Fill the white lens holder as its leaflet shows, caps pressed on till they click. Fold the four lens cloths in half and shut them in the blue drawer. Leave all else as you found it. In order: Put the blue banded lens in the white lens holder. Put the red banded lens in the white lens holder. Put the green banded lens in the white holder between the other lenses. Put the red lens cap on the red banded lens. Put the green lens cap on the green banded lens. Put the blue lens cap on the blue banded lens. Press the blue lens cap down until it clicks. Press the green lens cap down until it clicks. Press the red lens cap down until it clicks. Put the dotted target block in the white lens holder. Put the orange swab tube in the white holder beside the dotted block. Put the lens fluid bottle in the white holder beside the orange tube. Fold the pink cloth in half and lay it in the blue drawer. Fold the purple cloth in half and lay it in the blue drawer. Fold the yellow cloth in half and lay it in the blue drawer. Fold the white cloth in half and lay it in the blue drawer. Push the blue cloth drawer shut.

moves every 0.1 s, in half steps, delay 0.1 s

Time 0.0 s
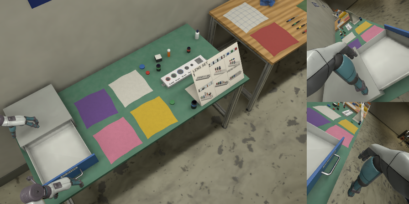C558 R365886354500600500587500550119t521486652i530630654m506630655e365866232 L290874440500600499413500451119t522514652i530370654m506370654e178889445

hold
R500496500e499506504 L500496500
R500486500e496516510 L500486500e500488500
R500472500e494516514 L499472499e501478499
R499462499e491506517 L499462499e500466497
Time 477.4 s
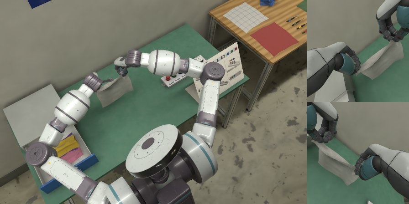C558 R436850521500600500431500573000t524555650i530574653m507556652e568815489 L398851495500600501543501410000t524436649i530419653m506444652e349818374

R461486401e461490509 L459488399e457498409
R459486402e455488508 L459490402e461498408
R458494403e448490509 L456496404m500501500e465500402
R456500407e442492508 L455500406e468502400
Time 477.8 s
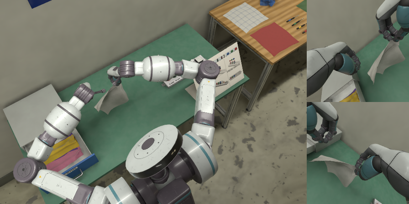C558 R428846500500600500431500573000t524555650i530574653m507556652e560813491 L390847474500600501543501410000t524434648i530420653m506444652e340817355

R451498408e435492509 L453500407e473502396
R451498408e428492507 L451502408t499497499m500497500e477502395
R450498407e424492505 L450502409e482500391
R450500409e419492501 L447502409t499499499i500502499m500497500e487500392
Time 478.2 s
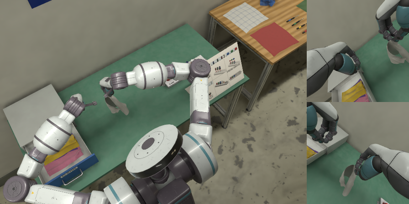C558 R418846481500600500431500573000t524555650i530574653m507556652e548811492 L381847455500600501543501410000t524435648i530420653m506444652e334818333

R448502411e413490498 L447502409t499506502i500497500m500496501e492500388
R445502410e409490496 L445502410t498511504i500495501m500495502e498500386
R443500410e406490491 L445500410t498510504e504496384
R444500412e403490488 L444500412m500496502e511496383
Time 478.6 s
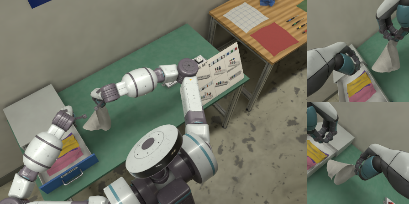C558 R408846462500600500431500573000t524555650i530574653m507556652e530809492 L370847436500600501543501410000t524437649i530417653m506441652e332818310

R442498413e404490483 L442500413t498508503i500501501m500496502e515494385
R442500413e400490478 L442502416499500498500i500504500e520494388
R439500415e402490474 L441500417
R439502418e404492470 L438502417i500506500
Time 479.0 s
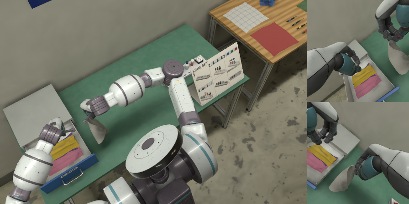C558 R396846444500600500431500573000t524555650i530574653m507556652e510807489 L358847418500600500543500410000t523445653i530416655m506437654e335816286

R437502419e400494462 L436502418
R436506418e403496460 L437506419i500504500
R435508419e404496454 L436506421i500506500
R434506422e410496452 L434508422
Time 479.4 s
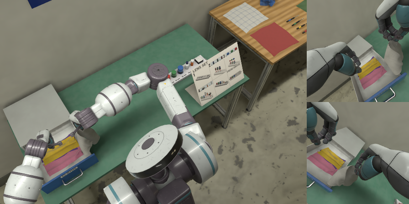C558 R383847426501600499431501572000t524555650i530574653m507556652e490806481 L345848400500600500543500410000t522448654i530422655m506436654e342815264

R438508429501500502500e418498453 L438508429i500505500
R447506440e432498457 L447506440i500506500
R462506459e455498470 L462506459i500506500
R477502478e475498482 L476502476i500506500
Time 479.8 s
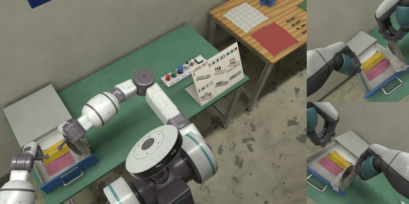C558 R370848411501600500431501573000t524555650i530574653m507556652e472805472 L332849385500600500543500410000t522448654i530428655m506436654e350813249

R491502492 L490502490t499500499i500502499
R499502498 Lt500495498i500503498m500501499
Lt501490496i500506497m500503498
Lt501485495i500509497m500505498
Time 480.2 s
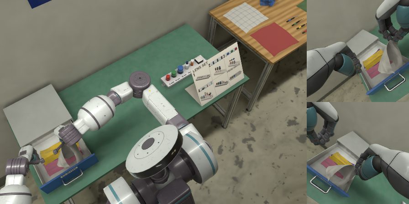C558 R367849408500600500431500573000t524555650i530574653m507556652e469805469 L329850382500600500543500410000t522448653i530432654m506436654e353812246

Lt500494498i500504499m500502500
Lt500498500i500502500m500500501
hold
Lt500498499i500502499
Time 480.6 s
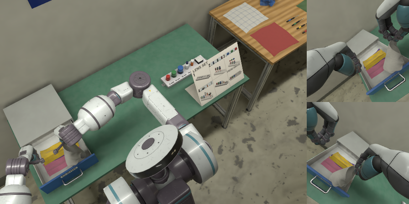C558 R367848408500600500431500573000t524555650i530574653m507556652e469805469 L329850382500600500543500410000t521447653i530432655m506437654e352812246

Lt500499499i500501499
hold
Lt500497499i499502499m500500499
hold
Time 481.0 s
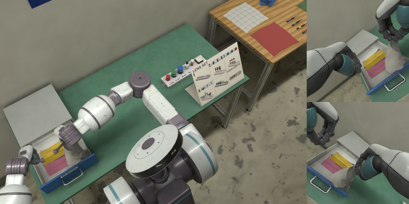C558 R367848408500600500431500573000t524555650i530574653m507556652e469805469 L329850382500600500543500410000t521448653i530432654m506437655e352812246

hold
Li500502500
hold
hold
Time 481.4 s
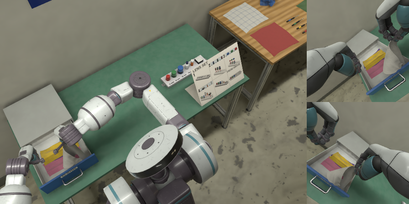C558 R367848408500600500431500573000t524555650i530574653m507556652e469805469 L329850382500600500543500410000t521447653i529432654m506436654e352812246

hold
Li500502499
hold
hold
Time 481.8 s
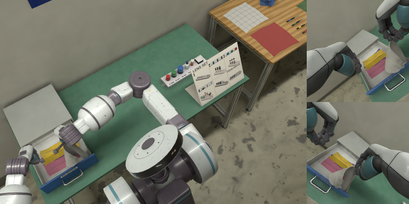C558 R367848408500600500431500573000t524555650i530574653m507556652e469805469 L329850382500600500543500410000t521447653i530432655m506436654e352812246

hold
hold
hold
hold
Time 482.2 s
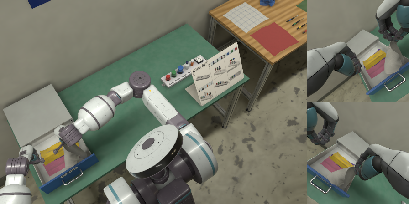C558 R367848408500600500431500573000t524555650i530574653m507556652e469805469 L329850382500600500543500410000t521447653i530432654m506436654e352812246

hold
hold
hold
hold
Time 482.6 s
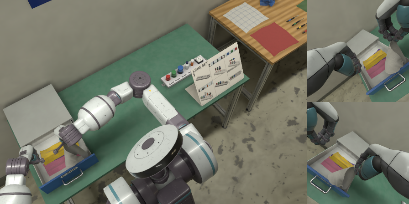C558 R367848408500600500431500573000t524555650i530574653m507556652e469805469 L329850382500600500543500410000t521447653i530432654m506436654e352812246

hold
hold
hold
hold
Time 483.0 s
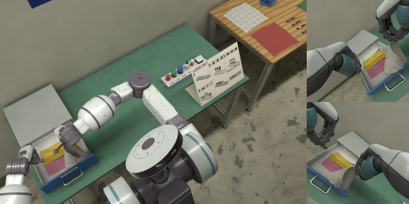C558 R367848408500600500431500573000t524555650i530574653m507556652e469805469 L329850382500600500543500410000t521447653i530432654m506436654e352812246

hold
hold
hold
hold
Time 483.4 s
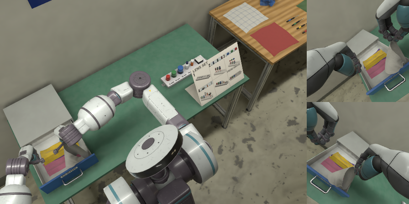C558 R367848408500600500431500573000t524555650i530574653m507556652e469805469 L329850382500600500543500410000t521447653i530432654m506436654e352812246

hold
hold
hold
hold
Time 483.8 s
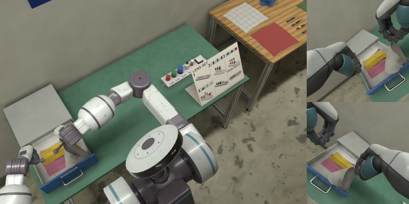C558 R367848408500600500431500573000t524555650i530574653m507556652e469805469 L329850382500600500543500410000t521447653i530432654m506436654e352812246

hold
hold
hold
hold
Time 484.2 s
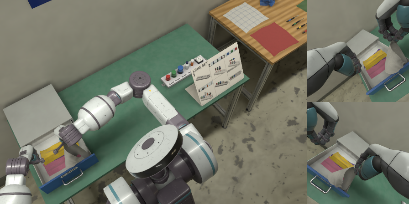C558 R367848408500600500431500573000t524555650i530574653m507556652e469805469 L329850382500600500543500410000t521447653i530432654m506436654e352812246

hold
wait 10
R498492504 L500494503502500499500t500498499m500499500
R498480510500498500500 L501488507503498497500t500506500i500495500m500492501
R497462518500494500500 L500476516506496495500t500518501i500490500m500486501
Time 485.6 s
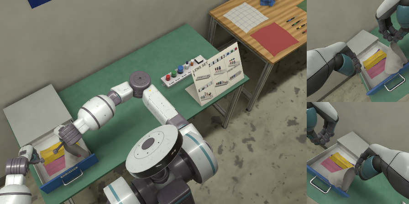C558 R367847409500600500431500572000t524555650i530574653m507556652e469805469 L329849383501600501543501410000t521447653i530432654m506436654e352812246

R497448525500488500500 L500466523508494494500t500523501i500485501m500482501
R498436532500486500500 L502464532511492491500t500519500i500484500m500487499
R497434538500486500500 L506468536512490490500i500489500m500488500
R498442542498486501500e532474518 L509482536512490490500
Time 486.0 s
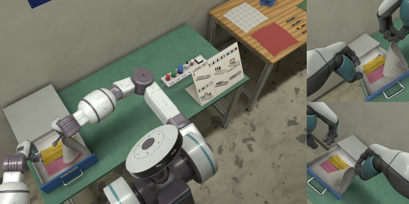C558 R366836414500600500425500567000t524555650i530574653m507556652e472801471 L330842388506600508548504412033t521470653i530416655m506418654e351812248

R501454543498484501500 L512496537512490490500
R507470543500480500500 L517504540512490490500
R508480545500478500500 L520502543512490490500
R513490548500476500500 L524504545512490490500
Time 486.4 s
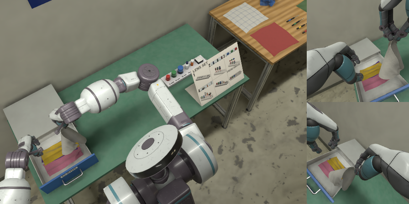C558 R367828423500600500417500556000t524555650i530574653m507556652e479797475 L333841397512598517554507416040t521472653i530412655m506412655e348813252

R517490550498476501500 L526506545514490489500
R522492552498474501500 L531508547514490489500
R526492554499474498500 L531508547512490490500
R527492555500474500500 L533508548514490491500
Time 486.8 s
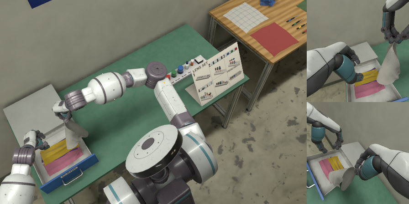C558 R370826434500600500409500540000t524555650i530574653m507556652e489801481 L339842407519595527561510422040t521472653i530412655m506412655e346814257

R530492556498476501500e557512523 L533510548514490491500
R532494556498476501500 L535512546512490490500
R534492558500474500500 L535510546512490490500
R532500556499474498500 L534512545512490490500
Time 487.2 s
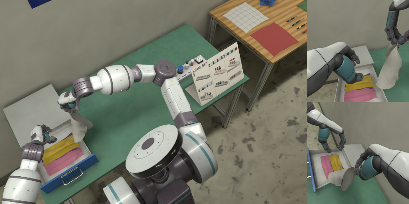C558 R377824445500600500403500523000t524555650i530574653m507556652e501804486 L346844417523590536567512427040t521472653i530412655m506412655e343816263

R530498556499474498500 L532510546514492489500
R530496556500476500500 L530510543514492489500
R529498551500476500500 L528510541512490490500e488508530
R527498550500474500500 L529512539512490490500e490508532
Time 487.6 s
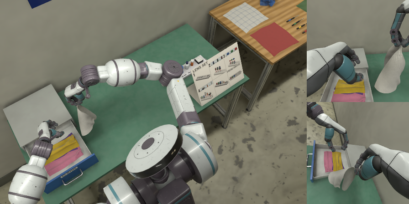C558 R383823457500600500400500505000t524555650i530574653m507556652e510808489 L352846427527585546573513433040t521472653i530412655m506412655e340819269

R526500548499474498500 L530510540514490491500e490512532
R523500548499474498500 L529512539515490490500
R521502545499476498500 L527512540514490489500
R521504545500476500500 L526516538514490489500
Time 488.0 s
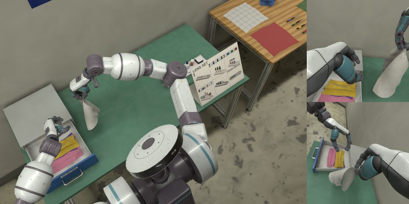C558 R388823467500600500401500486000t524555650i530574653m507556652e516812490 L359848435529578556579514440040t521472653i530412655m506412655e338821276

R521502545500474500500 L529516539512488490500
R521504545500474500500e510508502 L530516537512488490500
R521506545499476498500 L530516537512490490500
R521506545499476498500 L527516537514490489500e494526541
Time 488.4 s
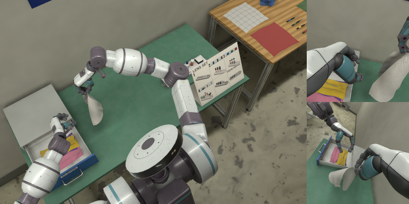C558 R393824476500600500405500468000t524555650i530574653m507556652e519815491 L365851444530570565584513447040t521472653i530412655m506412655e336826284

R520506543500474500500 L527518537514490489500e496526542
R520508541500474500500 L527518537515490490500
R520510541500476500500 L527520537514490491500
R520510541502476499500 L529520536512490490500
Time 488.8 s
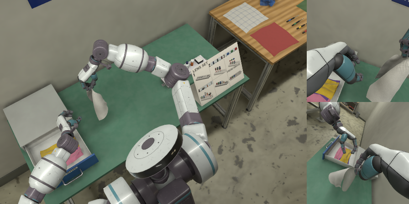C558 R397826485500600500413500451000t524555650i530574653m507556652e520817491 L370854452530561573588511455040t521472653i530412655m506412655e335833292

R518510542500474497500 L529520536514490489500
R517510540500474497500 L528520534514488489500
R516512539500474500500 L528520534512488490500e506546549
R519512539500476500500 L528522534512490490500e508544548
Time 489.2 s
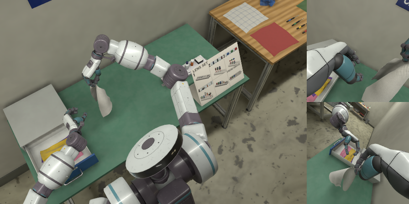C558 R401828494500600500423500436000t524555650i530574653m507556652e518819491 L376858459528552581592508463040t521472653i530412655m506412655e336842302

R519514539502476499500 L529522536514490489500e512548547
R517514537502474499500 L530522535514490489500e515554547
R516514536502474499500 L529522533512490490500e518554547
R515516531500478497500 L525524528511490491500e518552542
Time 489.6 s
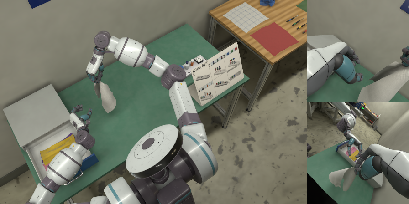C558 R405831502499600500437500423000t524555650i530574653m507556652e515819490 L382862467526542587595503470040t521472653i530412655m506412655e338852312

R511512527500482497500 L520518525512492493500e518544535
R509508518500486500500 L517514517508494494500e514532524
R506506511500490500500 L510508510505496496500e510520515
L504500505
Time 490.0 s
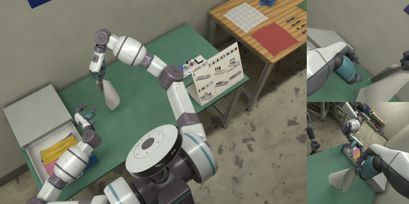C558 R407833507499600500447499415000t524555650i530574653m507556652e511819489 L386865472524535591597500475040t521472653i530412655m506412655e341861319

R500502500 L501504502
R500502500502500499500
L500500500
hold
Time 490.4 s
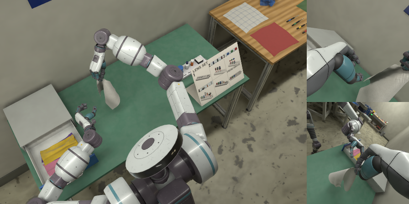C558 R407833507500600500448500415000t524555650i530574653m507556652e511818489 L386866472523534591597500475040t521472653i530412655m506412655e342862320

hold
hold
L500498500
hold
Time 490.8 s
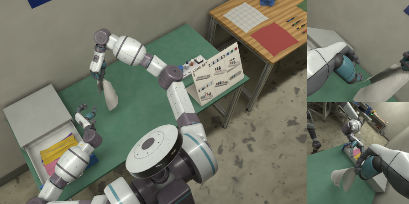C558 R407833507500600500448500415000t524555650i530574653m507556652e511818489 L386865472523534591597500475040t521472653i530412655m506412655e342862320

hold
hold
hold
hold
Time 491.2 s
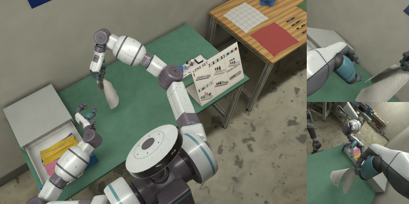C558 R407833507500600500448500415000t524555650i530574653m507556652e511818489 L386865472523534591597500475040t521472653i530412655m506412655e342862320

hold
hold
hold
hold
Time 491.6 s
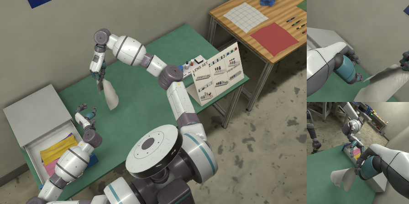C558 R407833507500600500448500415000t524555650i530574653m507556652e511818489 L386865472523534591597500475040t521472653i530412655m506412655e342862320

hold
hold
hold
hold
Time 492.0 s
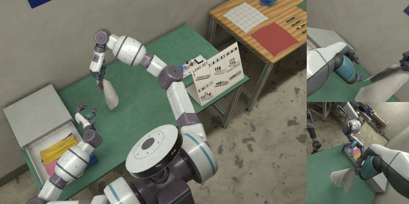C558 R407833507500600500448500415000t524555650i530574653m507556652e511818489 L386865472523534591597500475040t521472653i530412655m506412655e342862320

hold
hold
hold
hold
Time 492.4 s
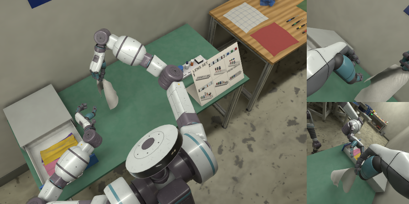C558 R407833507500600500448500415000t524555650i530574653m507556652e511818489 L386865472523534591597500475040t521472653i530412655m506412655e342862320

hold
hold
hold
hold
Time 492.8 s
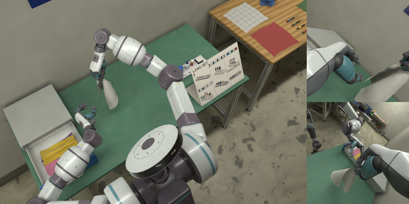C558 R407833507500600500448500415000t524555650i530574653m507556652e511818489 L386865472523534591597500475040t521472653i530412655m506412655e342862320

hold
hold
hold
hold
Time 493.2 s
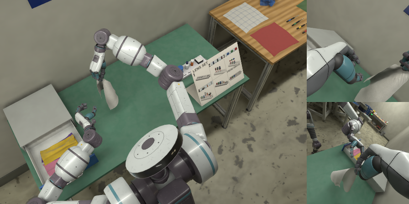C558 R407833507500600500448500415000t524555650i530574653m507556652e511818489 L386865472523534591597500475040t521472653i530412655m506412655e342862320

hold
hold
hold
hold
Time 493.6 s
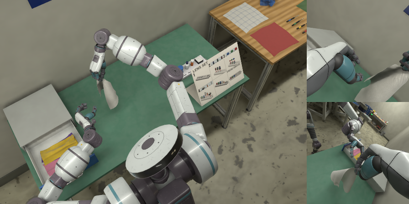C558 R407833507500600500448500415000t524555650i530574653m507556652e511818489 L386865472523534591597500475040t521472653i530412655m506412655e342862320

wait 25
L502506506500498500500t500498500i500501500m500502500
L506512513m500501500
L513522526502496499500t501493499i500505499m500503499
L516528536502494499500t500499500i500502500m500502500
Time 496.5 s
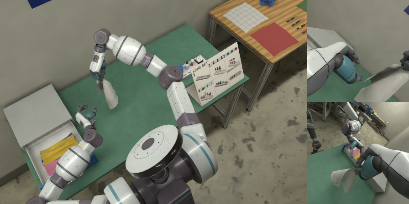C558 R407833507500600500448500415000t524555650i530574653m507556652e511818489 L387866473523535591597500476038t521471653i530413655m506413655e343863321

L521536542500494500500t500496499i500503499m500502499e522532552
L521538545500494500500t500502501i500499501m500500501e523530554
L522538544500492500500t500498500i500501500m500501500e526532554
L522536544500492500500t500494499i500504499m500502499e532536552
